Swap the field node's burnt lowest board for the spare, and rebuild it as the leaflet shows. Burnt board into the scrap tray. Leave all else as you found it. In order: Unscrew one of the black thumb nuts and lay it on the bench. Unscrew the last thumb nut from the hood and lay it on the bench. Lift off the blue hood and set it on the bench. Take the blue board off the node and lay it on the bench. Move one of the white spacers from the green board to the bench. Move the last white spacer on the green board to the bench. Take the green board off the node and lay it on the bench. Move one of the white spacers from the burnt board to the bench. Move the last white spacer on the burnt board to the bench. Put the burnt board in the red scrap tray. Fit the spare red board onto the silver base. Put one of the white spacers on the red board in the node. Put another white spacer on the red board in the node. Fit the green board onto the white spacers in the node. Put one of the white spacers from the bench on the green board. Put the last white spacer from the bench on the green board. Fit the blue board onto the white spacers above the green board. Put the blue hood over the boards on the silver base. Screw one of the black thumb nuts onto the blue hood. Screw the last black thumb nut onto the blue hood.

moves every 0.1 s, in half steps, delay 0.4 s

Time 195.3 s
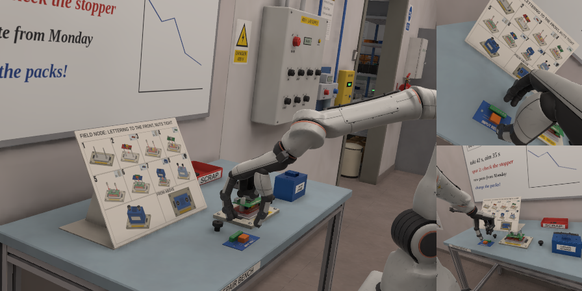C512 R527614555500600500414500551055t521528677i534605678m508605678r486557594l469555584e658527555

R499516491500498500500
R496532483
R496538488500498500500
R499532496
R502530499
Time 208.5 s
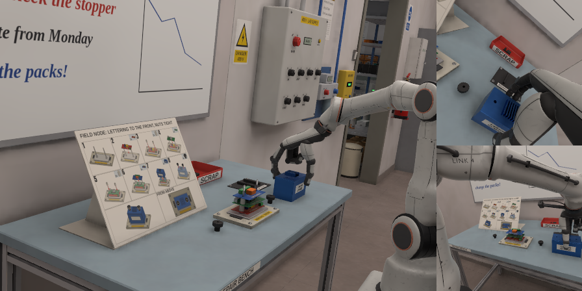C512 R575613666500600500415500553093t521509677i534623678m509624678r486557594l469555584e642526559

hold
Rt500505500i500495500m500495500
Rt500505500i500495500m500495500
Ri500495500m500495500
Rt500504500i500495500m500495500
Rt500504500i500495500m500495500
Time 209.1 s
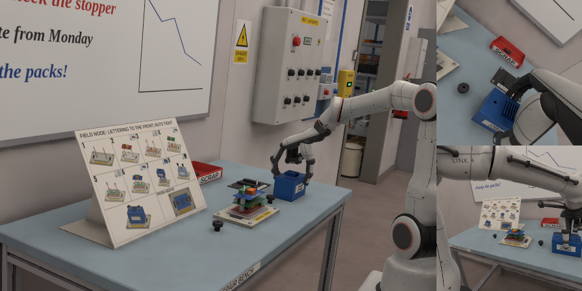C512 R575613666500600500415500553084t521514677i534619678m509619678r486557594l469555584e642526559

Rt500504500i500495500m500495500
Rt500504500i500500501m501500500
Rt500502500i500499500m500499500
Rt500509499i500496499m500496499r500500497l501501498
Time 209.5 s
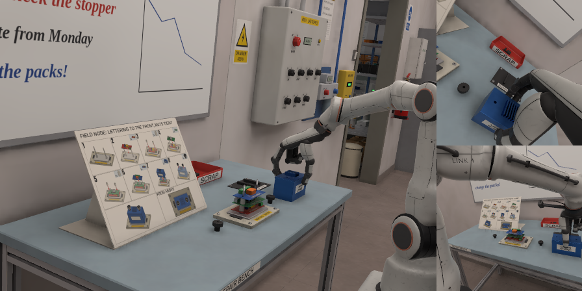C512 R575613666500600500415500553073t522518677i534613678m509613678r486557594l469555584e642526559

Rt501516498i499491498m499492498r500500496l501501496
R497490492t501518498i499491499m500491498r500500496
R489472481t501519497i499490499m500490498r500500496l501501496
R476454465r500500496l501501497
R464444447r500501496l501501497
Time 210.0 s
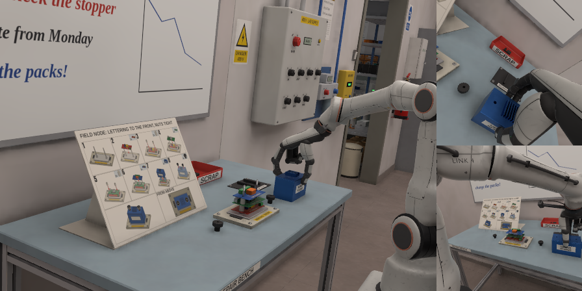C512 R575613666500600500415501553068t521522676i534610678m509611677r486557591l470556582e642526559

R455444434r500501496l500501497
R454444430
R453446428t501519498r500501496l500501497
R452446431
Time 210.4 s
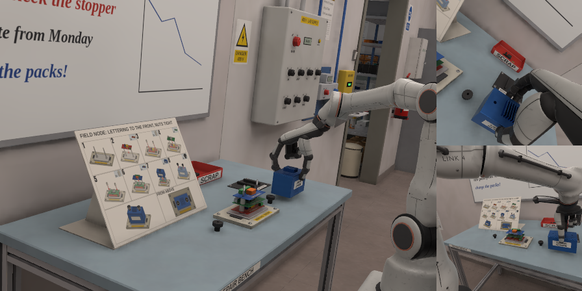C512 R570605659500600500415500553067t521522676i534610678m509610677r486558586l470557578e644526553

R452446431r499501497l500501497
R452446431498498501500
R451450429r499502498
R451462425
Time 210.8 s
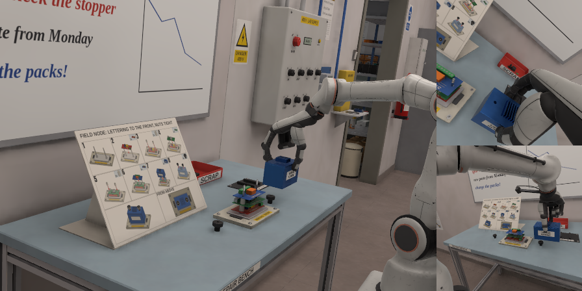C512 R559594643501600500415501553067t522522677i534610678m509610677r486559582l469559574e650527546

R448470421
R446480421
R447488423
R452494426
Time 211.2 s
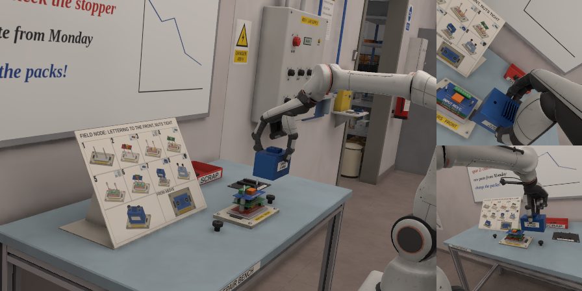C512 R549584627501600500415501553067t522522677i534610678m509610677r485560580l469559572e654527544

R461502440
R475514464
R489518484
hold
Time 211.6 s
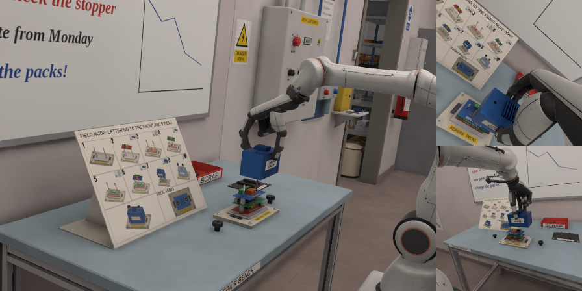C512 R537581610501600501415501553067t522522677i534610678m509610677r485560580l469559572e657527546

R502500499
hold
hold
hold
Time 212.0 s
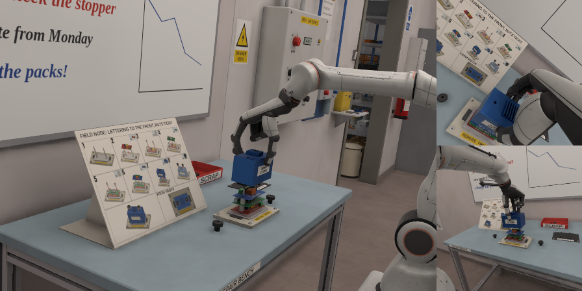C512 R533585605501600500415501552067t522522677i534610678m509610677r485560580l469559572e657527547

hold
R504498502
hold
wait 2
R500510500
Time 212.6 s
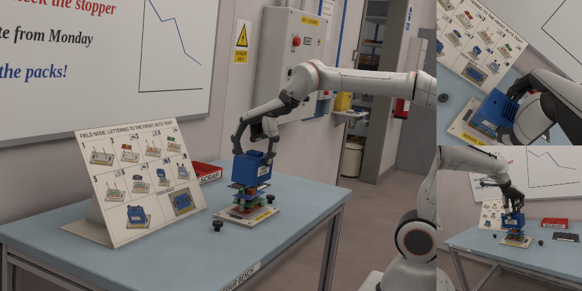C512 R533585605501600500415501552067t522522677i534610678m509610677r485560580l469559572e657527547

R500528500501500502500
R500544500
R500550500
R500554500
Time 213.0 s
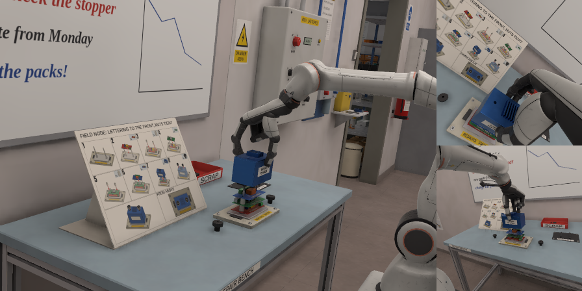C512 R534586605501600500415501552067t522522677i534610678m509610677r485560580l469559572e657527547

R503552501
R503540501
R502524499
R502516499
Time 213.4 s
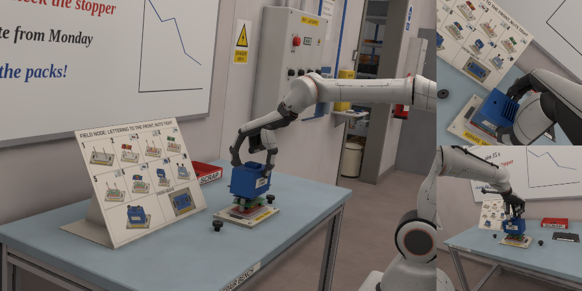C512 R533597605500600500415500552067t522522677i534610678m509610677r485560580l469559572e657527547

R503510501
R503508501
R500508500
R500510500
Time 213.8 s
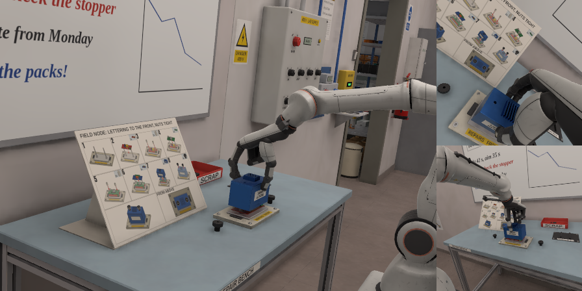C512 R533604605500600500415500552067t522522677i534610678m509610677r485560580l469559572e656527547

R503510501
R503506501
hold
hold
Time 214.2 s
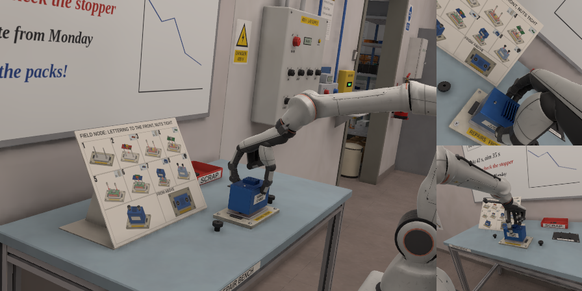C512 R533607605500600500415500552067t522522677i534610678m509610677r485560580l469559572e656527548

R502498499t500514498i499493499m500493499
Rt500505500i500498500m500498500
Rt500499500i500501500m500501500
R501496502t500499500i500501500m500501500
Rt500499500i500502500m500502500
Rt500498500i500502500m500502500
Rt500494500i500506500m500505500r500499502l500499502
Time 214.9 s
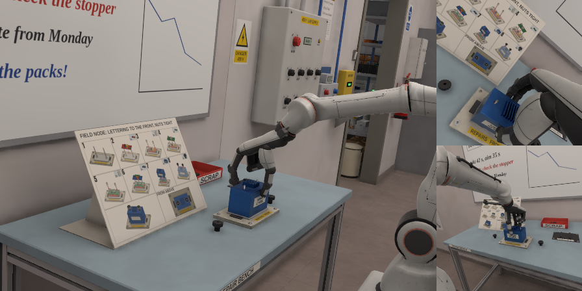C512 R533608605500600500415500552068t521521677i534611678m509611678r485560580l469559572e656527548

Rt500489500i500511500m500510500r501496504
Rt500491500i500509500r500498508l501497507
Rt500496500r500499506l501499504
Rr500500504l501498508
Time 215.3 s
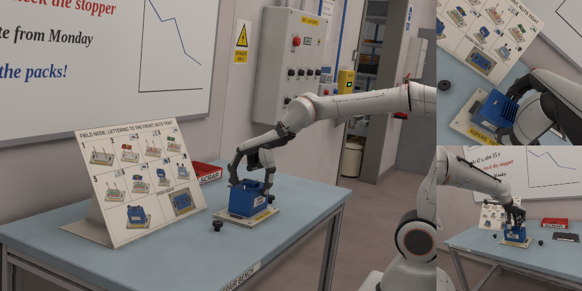C512 R533608605500600500415500552073t521519677i534613678m509613678r485560580l469559572e656527548

Rr500500503l501499506
Rr500500503l501498504
R500482500r500500503l501500502
R501464502r500500503
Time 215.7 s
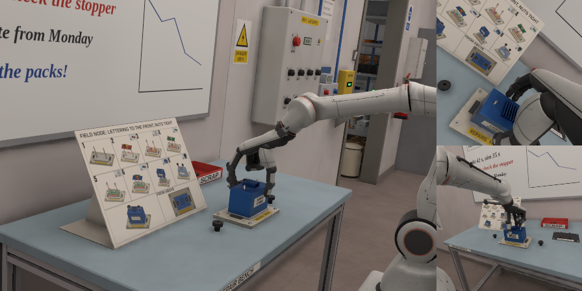C512 R533608605500600500415500552092t521509677i534623678m509623678r486558587l469557578e656527548

R503452501r500500503
R502450499
R500458500
R501468502
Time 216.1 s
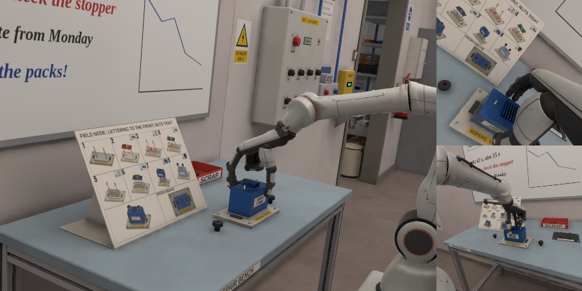C512 R533605605500600500415500552092t521510677i534623678m509623678r486557591l470555584e656527547

R501484502
hold
hold
R494490487t500502500i500497500m500497500
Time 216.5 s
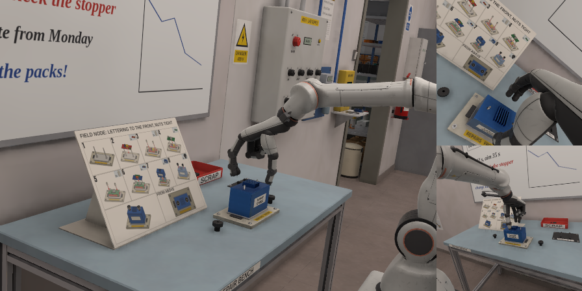C512 R533596605500600500415500552092t521510677i534623678m509623678r486557594l470555585e657527547

R484482473t500508500i500491500m500492500
R471490454t500511500i500488500m500488500
R462506438t500511500i500488500m500488500
R458516432t500510500i500488500m500488500
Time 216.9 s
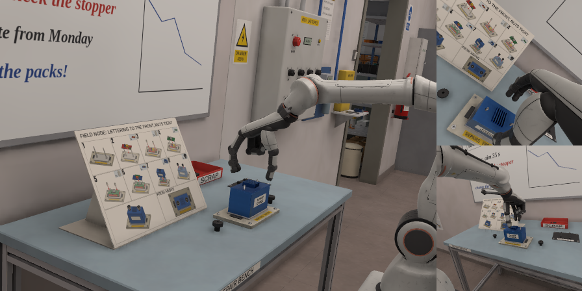C512 R533594605500600500415500552092t521510677i534623678m509623678r486557594l470556585e657527547

R458522432t500509500i500488500m500488500
R460532435498498501500t500509500i500494500m500495500
R462542438t500510500i500495500m500495500
R465546442t500504499m500497499
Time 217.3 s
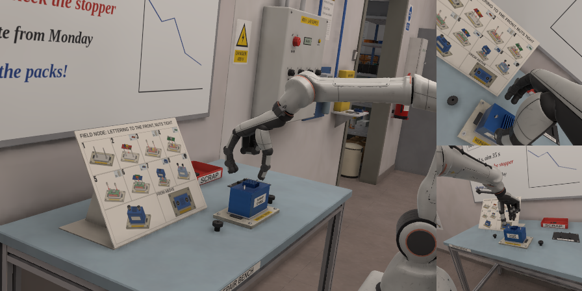C512 R526594594500600501415500553066t521521677i534609678m509609678r486557594l470556585e655527550

R467544445t501520495i499487497m499487496r500500497l500500497
R476540458t500501500i500499500m500499500r500500501l500500501
R490532478t501514497i499494499m500495499r500500498l500500499
R497518492t499492502i501505501m500505502r500500502l500500501
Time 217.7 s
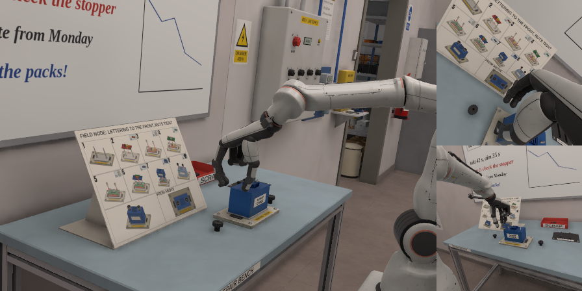C512 R517602580501600501415500552045t521533677i534599678m509600678r486557594l470556585e649526553

Ri500503501
hold
hold
R496512491
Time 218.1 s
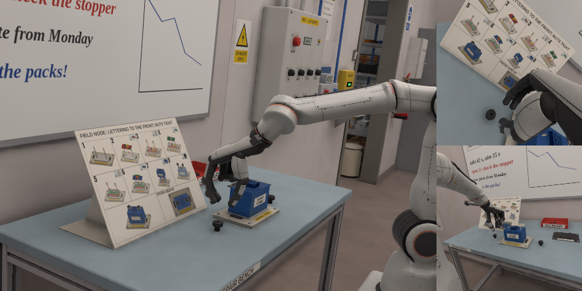C512 R512610572501600501415500552027t522545674i533592677m509593676r486557592l470556584e644526553

R492526481
R492532481
R495530489
R497526495
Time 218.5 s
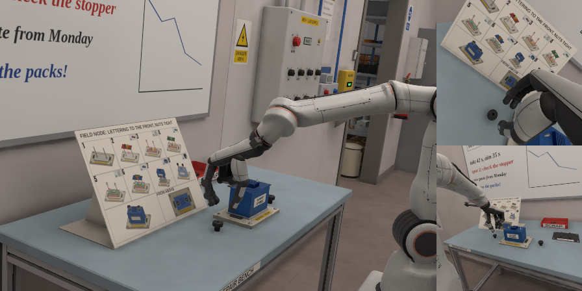C512 R512610572500600500415500552040t521536676i533597678m509597678r486557594l469555584e644526553

R501524497
R503522501
R503520501
R503512501
